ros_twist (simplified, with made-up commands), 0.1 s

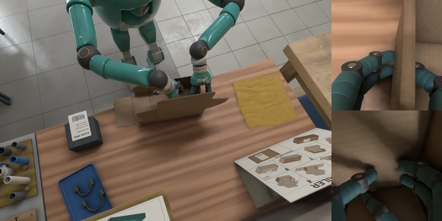R 638 38 800, 3 45 -89, -96 27 10, 29, tips 0 -22 143, 12 23 144, -12 26 146. L 700 122 804, 64 -7 -76, -14 -99 -3, 7, tips 0 27 145, 12 4 145, -12 3 144. Base. Camera 975 -185 1646, -33 14 -93, 38 93 1

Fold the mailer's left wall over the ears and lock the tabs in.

right_twist: {linear: {x: 0.000, y: 0.000, z: 0.000}, angular: {x: 0.00, y: 0.00, z: 0.00}}
right_gripper: {position: 0.037}
right_thumb: {thumb_x: 0.000, thumb_y: 0.000, thumb_z: 0.000}
right_index: {index_x: 0.000, index_y: 0.000, index_z: 0.000}
right_middle: {middle_x: 0.000, middle_y: 0.000, middle_z: 0.000}
left_twist: {linear: {x: 0.007, y: 0.000, z: 0.039}, angular: {x: 0.00, y: 0.00, z: 0.00}}
left_gripper: {position: 0.000}
left_thumb: {thumb_x: 0.000, thumb_y: 0.000, thumb_z: 0.000}
left_index: {index_x: 0.000, index_y: 0.000, index_z: 0.000}
left_middle: {middle_x: 0.000, middle_y: 0.000, middle_z: 0.000}
cmd_vel: {linear: {x: 0.000, y: 0.000}, angular: {z: 0.00}}
